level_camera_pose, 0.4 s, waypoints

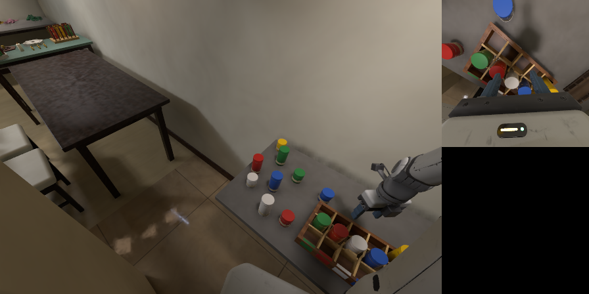R 483 604 285, 1 100 0, 100 -1 3, 64. Base. Camera 773, 0 71 71, 100 0 0
R621651321501600500600499503064 B500500500

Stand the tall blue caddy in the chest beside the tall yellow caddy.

R593650346500600500600500503064
